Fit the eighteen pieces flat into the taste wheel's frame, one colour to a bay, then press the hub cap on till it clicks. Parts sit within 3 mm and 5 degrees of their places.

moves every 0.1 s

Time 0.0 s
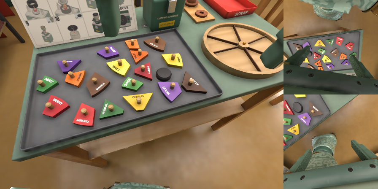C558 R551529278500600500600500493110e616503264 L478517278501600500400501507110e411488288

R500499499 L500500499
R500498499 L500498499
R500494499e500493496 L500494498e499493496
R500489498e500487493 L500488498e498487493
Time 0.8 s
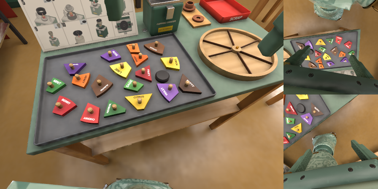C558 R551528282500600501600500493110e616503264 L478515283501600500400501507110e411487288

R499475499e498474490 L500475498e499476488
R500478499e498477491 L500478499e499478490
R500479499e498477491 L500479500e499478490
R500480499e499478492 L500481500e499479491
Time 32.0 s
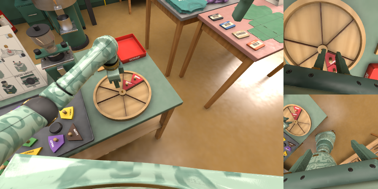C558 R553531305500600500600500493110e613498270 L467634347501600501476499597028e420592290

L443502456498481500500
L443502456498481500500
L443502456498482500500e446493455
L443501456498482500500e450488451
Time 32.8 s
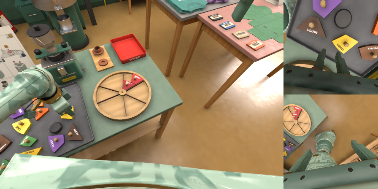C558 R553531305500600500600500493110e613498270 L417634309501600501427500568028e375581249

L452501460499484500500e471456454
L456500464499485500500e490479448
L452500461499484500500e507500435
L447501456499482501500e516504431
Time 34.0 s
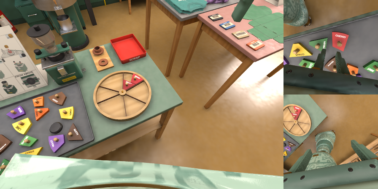C558 R553531305500600500600500493110e613498270 L355634257500600501400500504028e388575192

L484503484499494500500e508508498
L493503492
L498503497
hold
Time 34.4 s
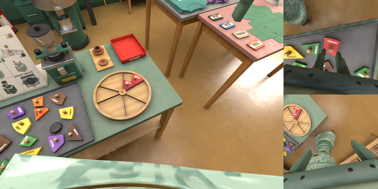C558 R553531305500600500600500493110e613498270 L350635252501600500400501498028e390577192

hold
L500500500
L500503500
L500506501
L500512501
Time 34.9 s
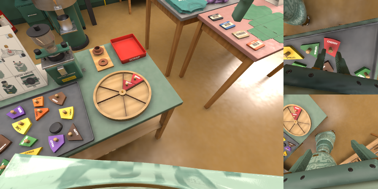C558 R553531305500600500600500493110e613498270 L350636252500600500400500498028e391578192

L500516501
L500516500
L500513500
L500509500
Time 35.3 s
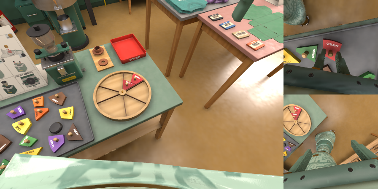C558 R553531305500600500600500493110e613498270 L350643253501600500400501498028e392581194

L500504500500500500472
hold
hold
hold
L500499500
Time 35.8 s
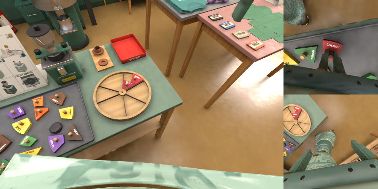C558 R553531305500600500600500493110e613498270 L350644253501600500400501498013e392582194

L500495500
L500488499
L500478499
L501471500e494487494
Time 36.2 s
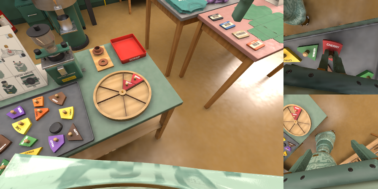C558 R553531305500600500600500493110e613498270 L350639253500600500400500498013e391579193

L505474504500504500500e494488496
L511480510500509500500
L523488521500517500500
L535494531500526500500
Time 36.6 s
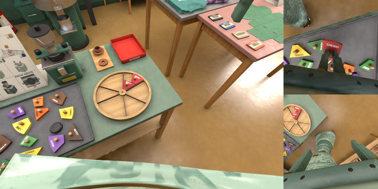C558 R553531306500600500600500493110e613498270 L355631258500600500401500512013e388575193

L543498539501533500500
L548499544501536500500e484506526
L551499546501538500500e480506534
L551499546501538500500e477503542
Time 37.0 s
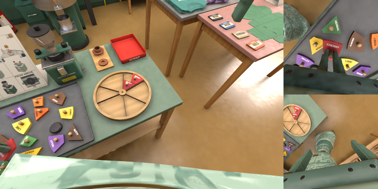C558 R553531305500600500600500493110e613498270 L373630273499600500415500553013e381576203

L551499546501538499500e477501550
L551498546501538499500e478499558
L551498546501538499500e483499565
L551498546501539499500e491503568
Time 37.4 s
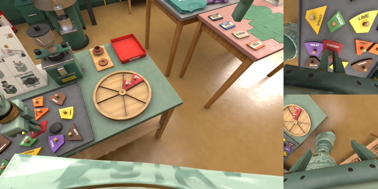C558 R553531305500600500600500493110e613498270 L397630294500600500463500593013e372575227

L550498546501538499500e504512566
L549498545502537499500e519523561
L550497547502537499500e531529559
L552498548502538500500e540529558
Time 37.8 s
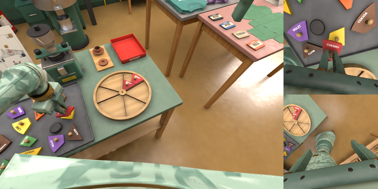C558 R553531305500600500600500493110e613498270 L415630311500600499510501599013e378583254

L553498548502539500500e546524556
L553498548502539500500e550519553
L553497548502539500500e553514550
L553497547502539500500e557508546
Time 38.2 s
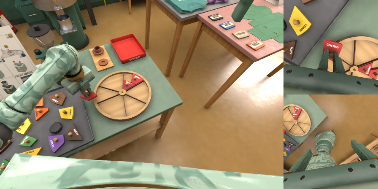C558 R553531305500600500600500493110e613498270 L439630333500600499567501574013e398591277

L553497547502538499500e559502541
L553497547502539499500e561496538
L552498546502538500500
L549498543502536500500
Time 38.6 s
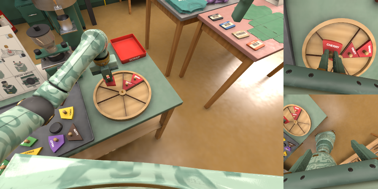C558 R553531305500600500600500493110e613498270 L460630352500600499596500528013e423589293

L545500538502532500500
L536503531502526500500
L524509522502518499500
L515515514502511499500
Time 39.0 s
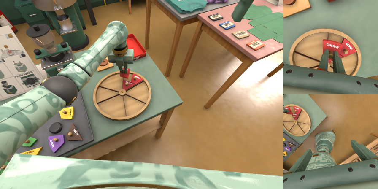C558 R553531305500600500600500493110e613498270 L475632365500600499599500490013e441579303

L507517506
L503514502501502500500
L501509500
L501504500
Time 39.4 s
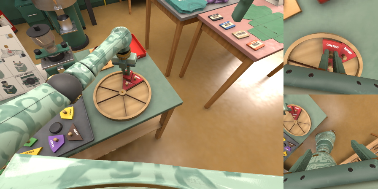C558 R553531305500600500600500493110e613498270 L477638367500600500599500485013e444579303

hold
hold
L500500500
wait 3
L499500499
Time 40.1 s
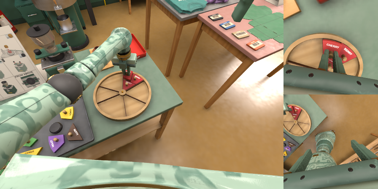C558 R553531305500600500600500493110e613498270 L478639367500600500599500485013e444578303

L499503499500499501500
L500505499
L500504500
L500503500
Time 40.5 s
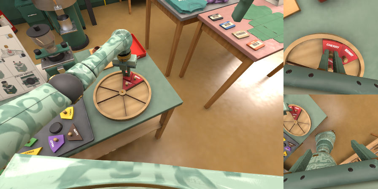C558 R553531305500600500600500493110e613498270 L477641367499600500599501485013e445579303

L500504500
L500505499
L500505499
L500504500
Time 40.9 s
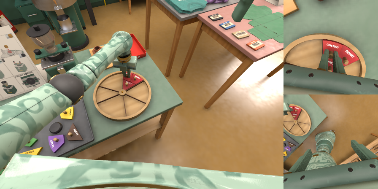C558 R553531305500600500600500493110e613498270 L477643367499600500599501485013e445579303

L500503500
L500502500
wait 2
L500500500
hold
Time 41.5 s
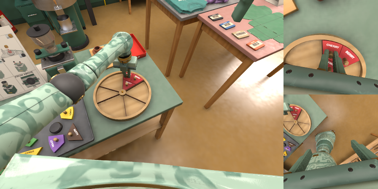C558 R553531305500600500600500493110e613498270 L478643367499600500599501485013e446578304

hold
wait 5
L500500500500500500512
hold
hold
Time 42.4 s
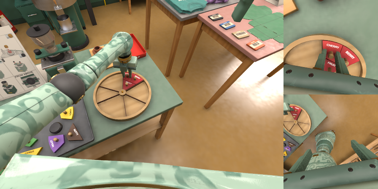C558 R553531305500600500600500493110e613498270 L478644367499600500599501485025e446578303

hold
L500498499
L499495499
L499491499
L498484498
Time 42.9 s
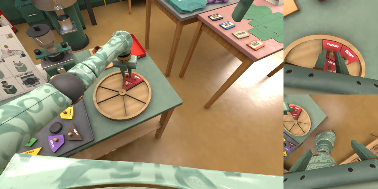C558 R553531305500600500600500493110e613498270 L477642367499600500599501485025e445578303

L497478497
L490481491500499500500
L482489484499497500503
L469496474499494500500
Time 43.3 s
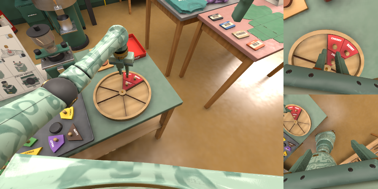C558 R553531305500600500600500493110e613498270 L475635365499600501599501487025e438582301

L458499465499493500500
L452501458499492500500
L450501455499491500500
L451502454499491500500
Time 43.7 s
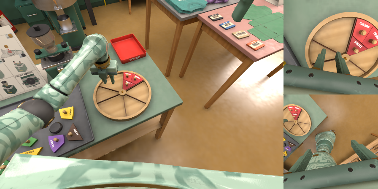C558 R553531305500600500600500493110e613498270 L455634348499600501600501499028e417592288

L452502453499491500500
L452502452498491500500e450501457
L453502452498491500500e453496454
L455502452498491500500e454490452
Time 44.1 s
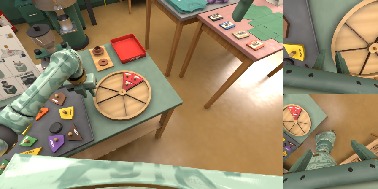C558 R553531305500600500600500493110e613498270 L437634330499600501599500510028e396593270

L454502450499491500500e455484448
L456501450499491500500e460480445
L456501448499491500500e464474442
L457501449499491499500e471471440
